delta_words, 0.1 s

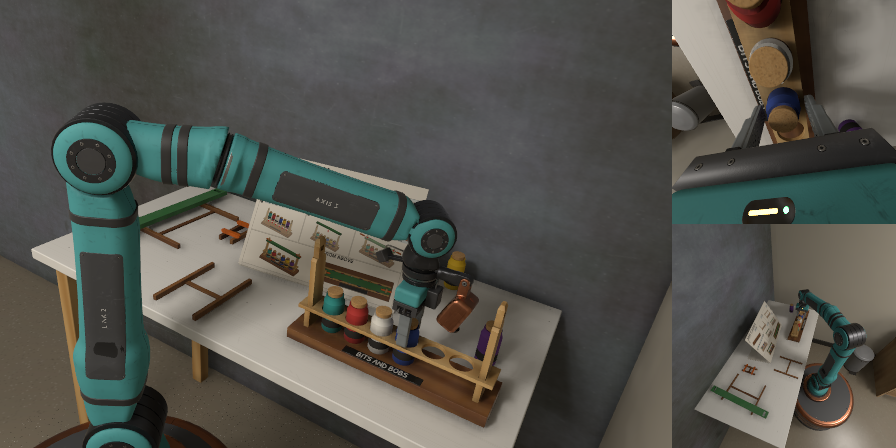R 203 638 848, 0 100 0, 49 0 87, 56. Camera 735, 4 44 89, 100 -10 0

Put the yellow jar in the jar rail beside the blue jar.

R up 33 away 2
